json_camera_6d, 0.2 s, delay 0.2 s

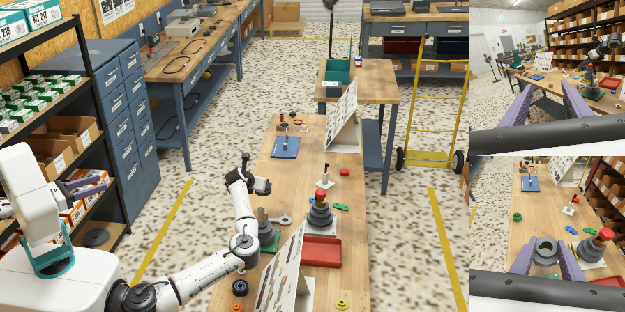R 110 109 1700, 40 13 91, 89 18 -42, 43. L -480 95 1565, 80 -28 53, 59 38 -71, 60. Base. Camera 1203, -7 -86 -51
{"right": {"position": [0.110, 0.109, 1.700], "rotation": [0.221, -0.974, 0.040, 0.888, 0.184, -0.421], "gripper": 0.043}, "left": {"position": [-0.480, 0.095, 1.565], "rotation": [0.006, -0.881, -0.473, 0.594, 0.384, -0.707], "gripper": 0.060}, "base": [0.000, 0.000, 0.000]}

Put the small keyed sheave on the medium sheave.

{"right": {"position": [0.110, 0.108, 1.700], "rotation": [0.220, -0.975, 0.039, 0.888, 0.184, -0.422], "gripper": 0.033}, "left": {"position": [-0.480, 0.095, 1.566], "rotation": [0.006, -0.881, -0.473, 0.594, 0.384, -0.707], "gripper": 0.060}, "base": [-0.058, 0.000, -0.001]}
